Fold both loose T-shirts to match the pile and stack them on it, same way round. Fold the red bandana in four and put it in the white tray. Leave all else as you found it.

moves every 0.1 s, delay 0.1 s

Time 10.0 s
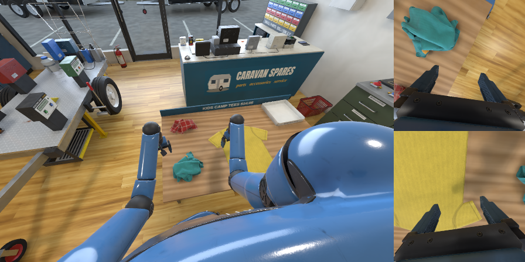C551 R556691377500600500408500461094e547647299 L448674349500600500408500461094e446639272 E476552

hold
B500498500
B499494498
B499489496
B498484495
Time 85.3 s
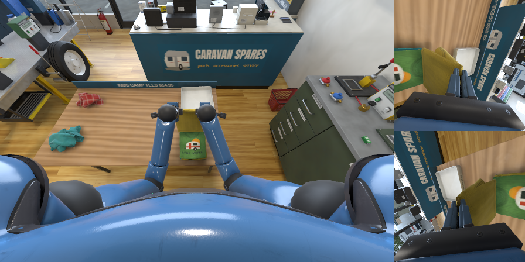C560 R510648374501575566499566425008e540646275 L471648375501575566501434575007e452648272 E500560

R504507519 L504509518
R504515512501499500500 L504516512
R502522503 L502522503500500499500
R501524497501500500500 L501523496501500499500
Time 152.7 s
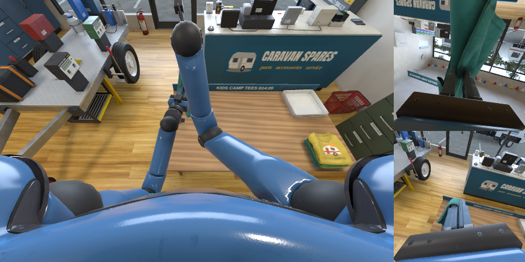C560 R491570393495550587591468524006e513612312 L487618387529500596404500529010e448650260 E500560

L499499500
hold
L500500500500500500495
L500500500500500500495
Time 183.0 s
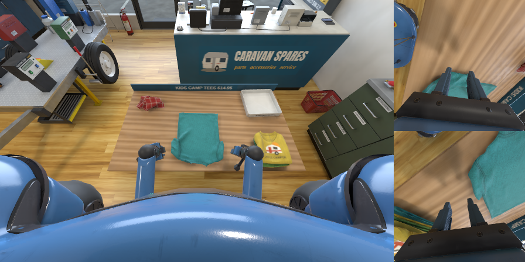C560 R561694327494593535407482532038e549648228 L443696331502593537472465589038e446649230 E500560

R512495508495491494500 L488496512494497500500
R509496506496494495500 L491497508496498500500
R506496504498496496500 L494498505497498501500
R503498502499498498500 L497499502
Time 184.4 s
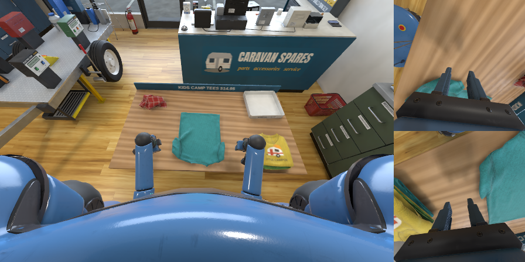C560 R567691331500596526402495518038e551650239 L438694337500596526467475591038e446651244 E500560

B503475549
B504471557
B504468564
B505465570
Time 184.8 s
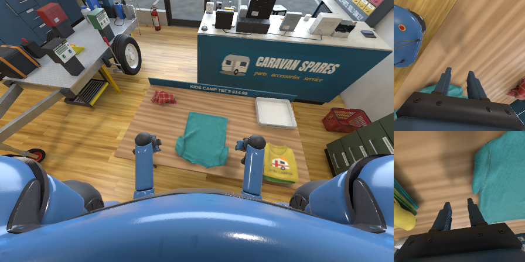C560 R567691331500597526402495518038e549650238 L437694337500596526467475591038e444651245 E500560

B505463574
B506461577
B506461579
B506461578
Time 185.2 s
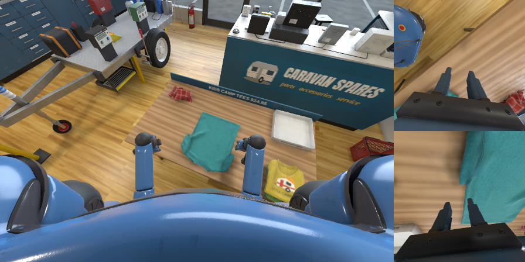C560 R567691332500597526402495518038e549650238 L437694337500596526467475591038e444651245 E500560

B506462576
B506463573
B505466569
B504469563
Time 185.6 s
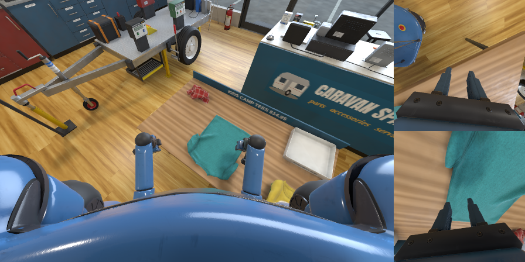C560 R567691331500597526402495518038e549650238 L437694337500596526467475591038e444651245 E500560

B504472556
B503476548
B502481539
B501486529
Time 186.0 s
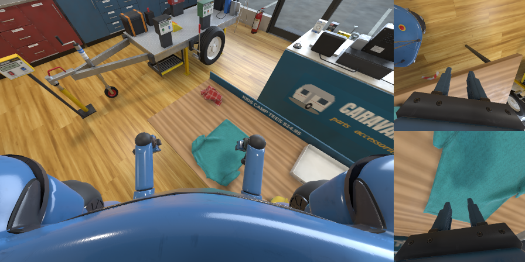C560 R567691331500597526402495518038e549650239 L437694337500596526467475591038e444651244 E500560

B501491518
B500496508
hold
hold
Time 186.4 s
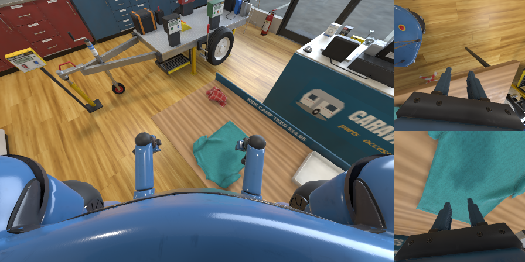C560 R567691331500597526402495518038e551650239 L437694337500596526467475591038e445651243 E500560

hold
hold
hold
E494501
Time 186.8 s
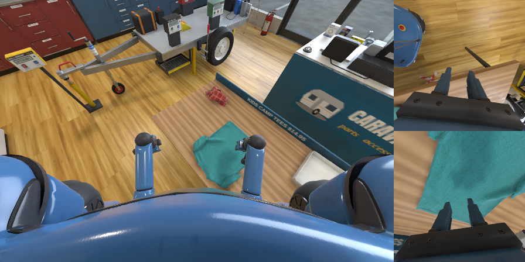C560 R567691331500597526402495518038e551650239 L437694337500596526467475591038e446651243 E500560

E473503
E447506
E431508
E438507
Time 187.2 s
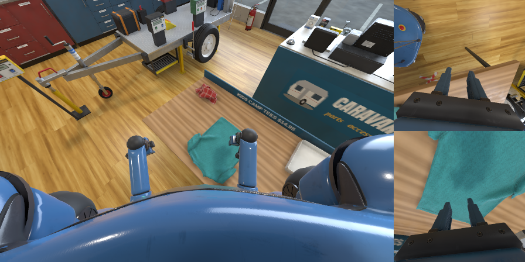C561 R554691340496597526400495505038e550650247 L424694328496596526455475586038e445650236 E492561

hold
hold
hold
hold
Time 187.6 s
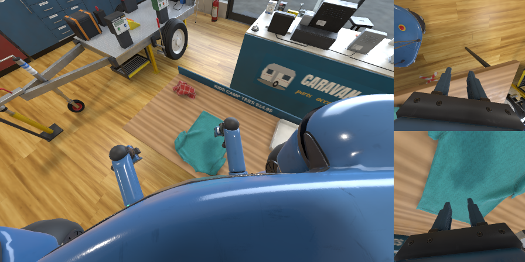C562 R535690348492597525401495487038e548650256 L409694314492596525441475577038e446650228 E482562

hold
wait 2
R499499505500502500500 L505499503499498499500
R497499512499504500500 L510498507499496498500
R495499519499506499500 L516497512498493497500
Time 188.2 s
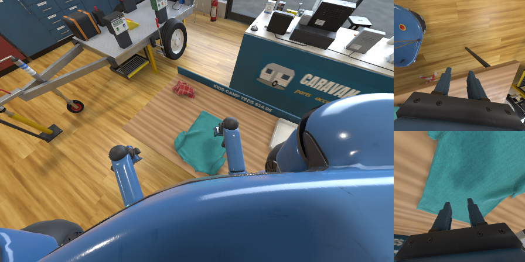C562 R535690349492597525401495488038e548650257 L410694315492597524439476576038e446650228 E482562

R493498524498507499500 L521497515497491497500
R491497530498509499500 L526496519496489496500
R490497536498512499500 L530495521496486494500
R490497537497513499500 L532495523496485493500
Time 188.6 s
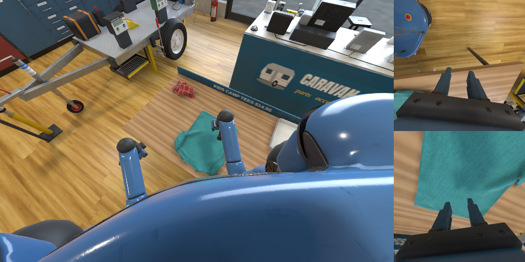C562 R532689360496597523400496499038e546650269 L419692321493598519429482568038e444650234 E482562

R490497536497512499500 L532495523496486494500
R489497535498512499500 L532495522496486494500
R489497533498512499500 L531495521496486494500
R489497532498511499500 L531495521496489495500
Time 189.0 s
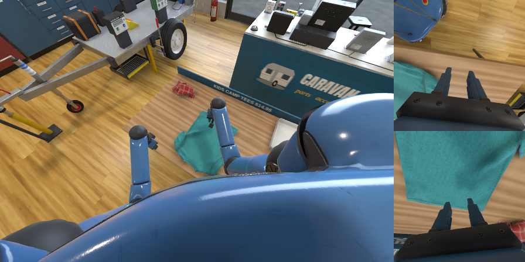C562 R527689376502598519402498519038e542647288 L433690331499599512414493551038e442649246 E482562

R488497533498511499500 L531496521496493496500
R487498534499511500500 L531497522497499498500
R486498534499510501500 L532497523497504500500
R485498533499509501500 L533497524497507501500
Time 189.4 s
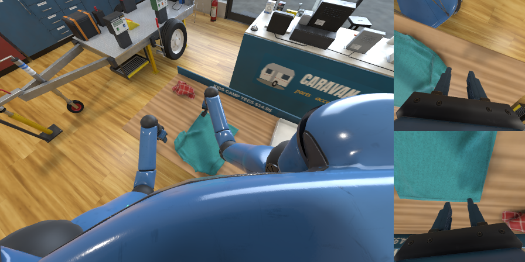C562 R522688391506599515407500536038e537641305 L447689340502600506409500541038e444647258 E482562

R485498532500509501500 L532497523498507501500
R487499528500509501500 L528497520498506501500
R489499522499508501500 L522498516498505501504
R491499516500505500500 L517498511499504501500
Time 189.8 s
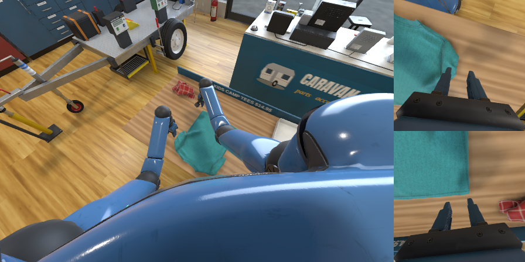C562 R515688406507599512413500550038e531629322 L462688351500600501414500551038e450641273 E482562

R493499511500503500500 L512499507499503500500
R496499506 L506499504
hold
hold
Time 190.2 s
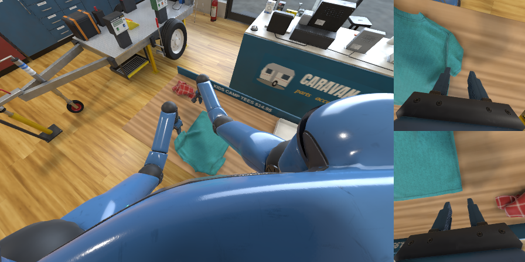C562 R513687410508599511415500553038e530625326 L466687354500600500416500554042e452639276 E482562

hold
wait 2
R500500500500501500500
hold
L499500500
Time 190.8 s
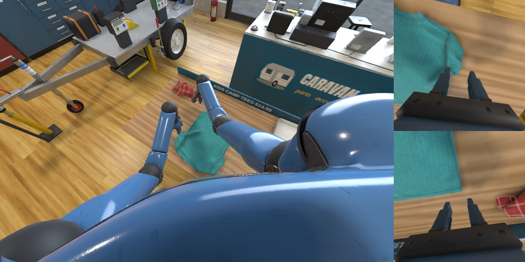C562 R513687410508599511416500554038e530625326 L466687354500600500416500554042e452639276 E482562

hold
hold
hold
R500502499 L500502500
R500508499e500510499 L500509500e500509500
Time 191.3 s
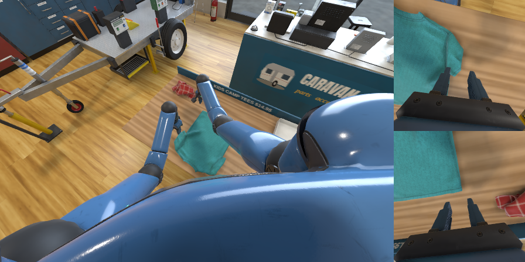C562 R513687410508599511416500554038e530625326 L466687354500600500416500554042e452639276 E482562

R500517500e500519499 L500517500e500518500
R500523500e500523500 L500522500e500523500
R500524501e500522500 L500524500e500522500
R500523500e500522500 L500524500e500521499
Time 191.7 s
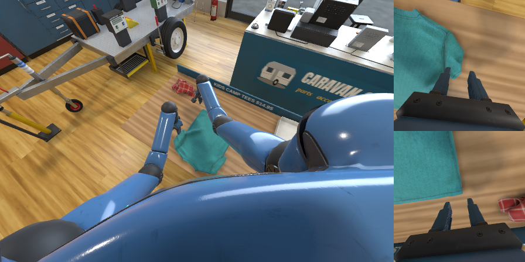C562 R513688410508599512416500554038e530625326 L466688354500600500416500554042e452639276 E482562

R500518500e500522499 L500519499e500521500
R500510499e500516499 L500510499e500515500
L500502500
hold
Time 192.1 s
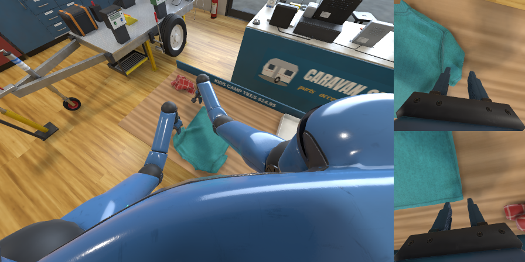C562 R513687410508599511416500554038e530625326 L466687354500600500416500554042e452639276 E482562

hold
hold
R500504500 L499504498
R500508500 L498508496
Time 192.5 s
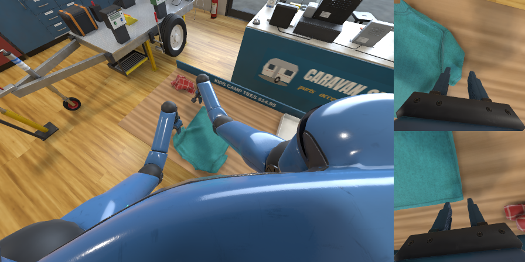C562 R513687410508599511416500554038e530625326 L466687354500600500416500554042e452639276 E482562

R500511500 L497512494
R499514500500500501500 L496514493
R499516500 L495516493
R499515500 L496516493
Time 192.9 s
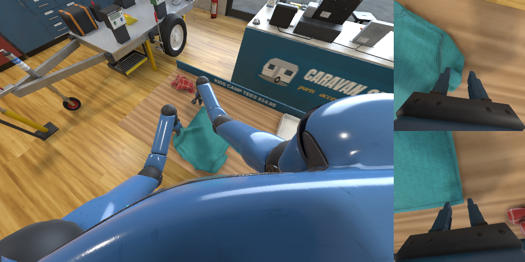C562 R513692410507599511416500554038e530624327 L465692352500600500416500554042e451641273 E482562

R499512500499499501500 L497513494
R500509500 L498509496
R501504500500500500500 L499504498
R500501500
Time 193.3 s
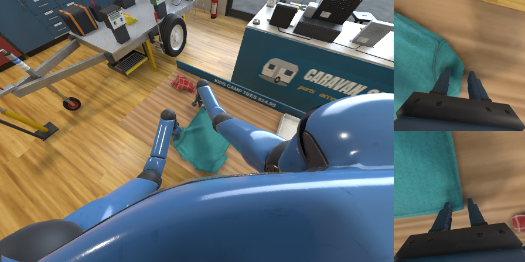C562 R512698410506599510415500553038e529622329 L463698350500600500416500554042e450642271 E482562

hold
hold
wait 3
R499500500
hold
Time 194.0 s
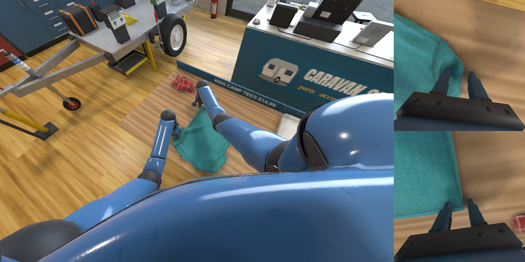C562 R512698410506599511416500554038e529622329 L463698349500600500416500554042e450642270 E482562

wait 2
R500500500 L500500500
R500501500 L500501500
R500502500 L500502500
R500503500 L500503500
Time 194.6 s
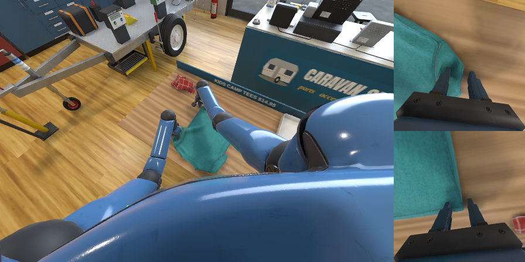C562 R512699410506599511416500554038e529622329 L463699349500600500416500554042e450642271 E482562

R501503500 L500503500
R501503500 L500502499
R500504500 L500502499
hold
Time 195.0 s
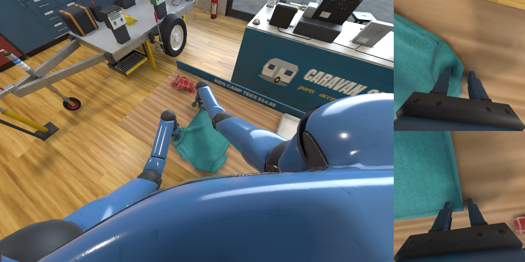C562 R512699411506599511416500554038e529621330 L463699350500600500416500554042e450642271 E482562

R501503500
hold
L500502500
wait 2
R501503500500500500493 L500502500500500501493
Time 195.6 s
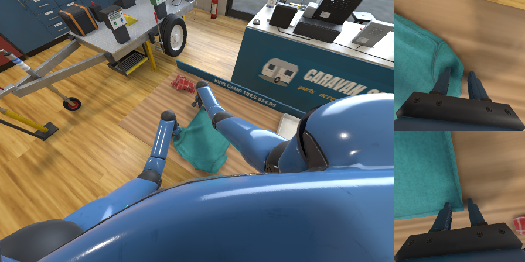C562 R512699411506599510416500554038e529621330 L463699350501600500416500554042e450642271 E482562

R502503499 L501502499
R503503498500500500487 L502502498500500500486
R503503498 L503502498
R502503498500500500492 L503502498500500501479
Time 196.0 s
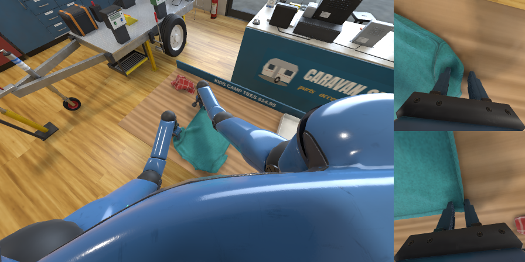C562 R513699410507599510416500554025e529622330 L464699349500600500416500554038e450642270 E482562

R503503498 L502502498
R503504498500500501494 L502503498500500500490
R503504498 L502503498
R503504498500500500496 L502503498499500500496
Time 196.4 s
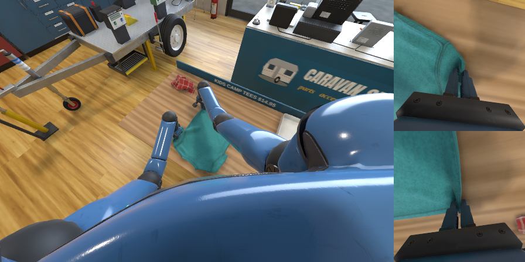C562 R514699410506599511416499554011e530623329 L465699349500600501416500554011e450643270 E482562

R504505498 L503503498
R503505498 L503503498
R504505497 L503503498
R504505497
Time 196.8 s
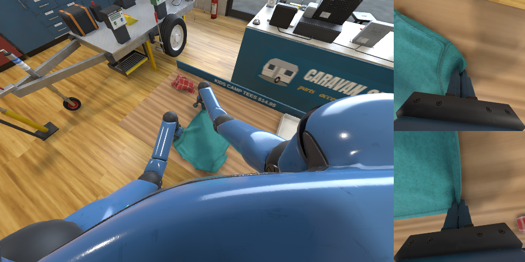C562 R515699410506599511416499554007e531624328 L466699348500600500416500554006e451643270 E482562

L502503498
hold
R502504498
hold
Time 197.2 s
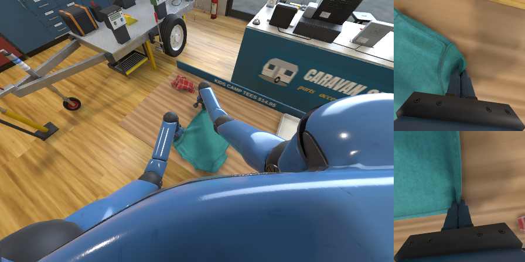C562 R515699409506599511416499554007e531625327 L467699348500600501416500554006e451643269 E482562

R502504499
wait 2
R502503499501500500500 L501500499
R502501499501500501500 L501497499500500501500
R503498498502500502500 L502492499500500501495
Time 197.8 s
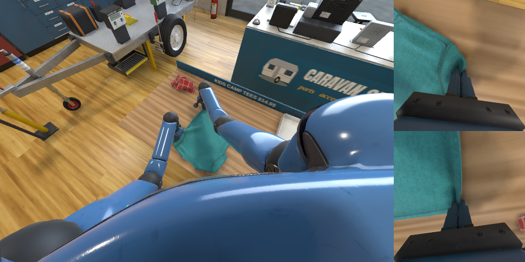C562 R515699409506599511416499554007e531625326 L467699348500600500416500554006e451643269 E482562

R503495498503500503495 L503487498500500501500
R503491498503500504500 L504483497501500501500
R504489498504500505500 L506482495501500501500
R505490496504500505500 L509482494501500501500
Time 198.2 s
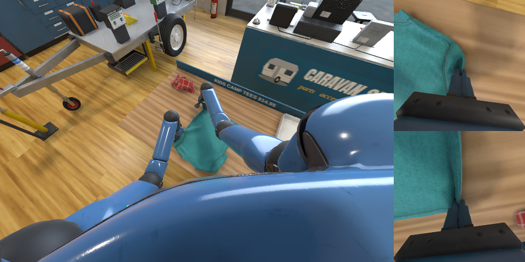C562 R516697408501599515416493553006e533629322 L468694346499600501416498554004e451643268 E482562

R506491495504500505500 L511484493501500501500
R508491496504501505500 L512486493501500501500
R508492495504501505500 L514487492501500501500
R509493495504500505500 L515489490501500501500
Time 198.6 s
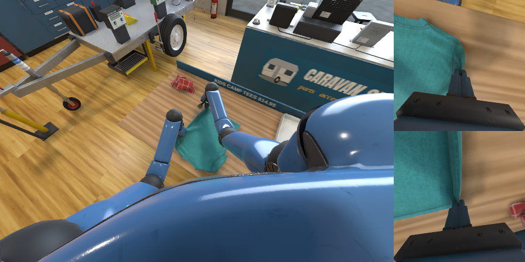C562 R519693406494598521417483553003e537635315 L472687344497600503416496554004e453644266 E482562

R509494494504500505500 L516491489
R510495494504500504500 L516493490501500501500
R510497493504500504500 L517495490501500502500
R510498493504500505500 L517497489
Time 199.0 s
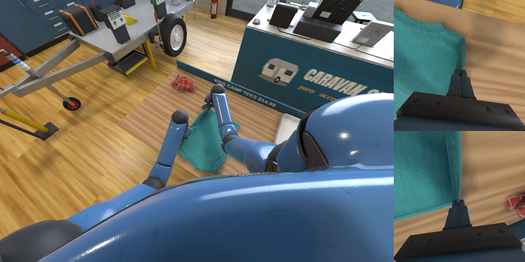C562 R523690404487595527419474552003e541639309 L479683339496600505416494554004e455644264 E482562

R510499494504500505500 L517499489501500501500
R510500494504500505500 L517502489
R510501493504501505500 L517504489501501501500
R510502494505501505500 L517506489
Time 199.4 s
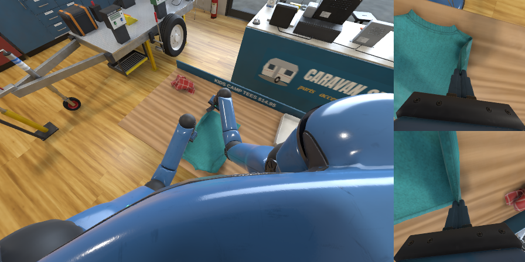C562 R527690401480592533421465550003e544643302 L487682334494600506416491554004e457645261 E482562

R509504495505500505500 L516509490501500501500
R508506495504500506500 L514511491
R507506495504501506500 L513513492501500501500
R506508496505501505500 L510516493502500501500
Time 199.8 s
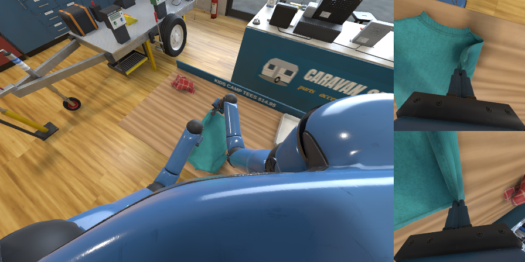C562 R531691398473588539424456548003e547645296 L494686330492599507416489554004e459645259 E482562

R505509497505500505500 L508518494
R504508498504500505500 L505516496501500501500
R502507498503501504500 L503513498
R501506499503501503500 L502511499
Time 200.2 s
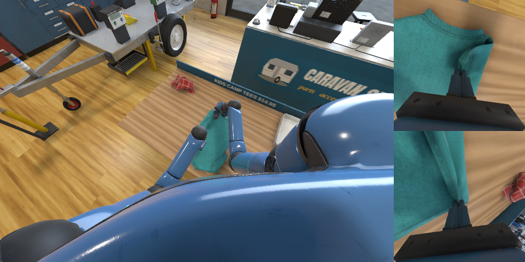C562 R533695397467583545429447545003e548647291 L497693327490599509417487554004e459646256 E482562

R501504500502500502500 L501508500501500500500
hold
hold
R499500499
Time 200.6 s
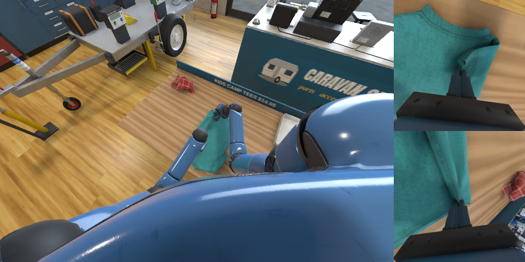C562 R534697397465580548431443544003e548647289 L498697327490599510417486553004e459646255 E482562

hold
hold
R500500500
L501500499
L503499499
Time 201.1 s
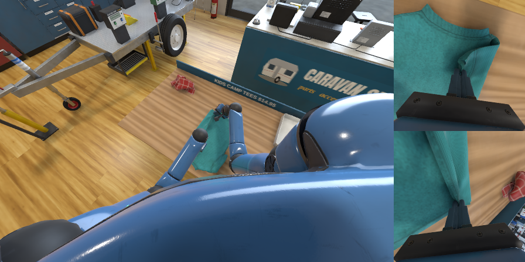C562 R534697397465581548430443544003e548647289 L498697327490599510417486553004e459646255 E482562

L504499499
L504499499
L503499499
L502499500
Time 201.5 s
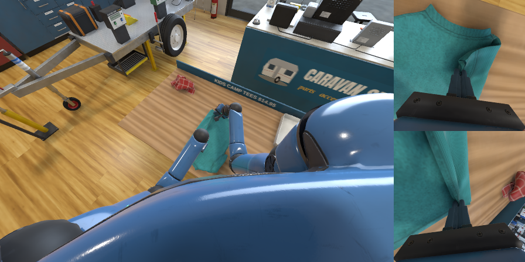C562 R534697397465581548430443544003e548647289 L499697327490599510417486553004e459646256 E482562

R500500500
hold
hold
R500500500500500501510 L500500500500500500510
L501500499
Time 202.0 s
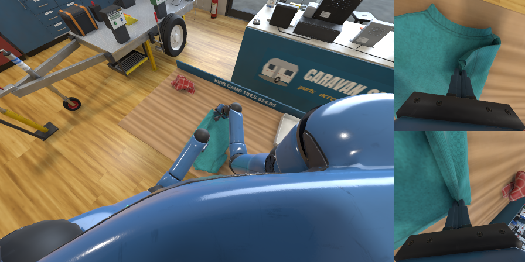C562 R534697397464580548431443544003e549647289 L500696327490599510417486553004e460646256 E482562

R501500499500500500500
R501501499500500500517 L502500499500500500516
hold
R501502499 L501500499
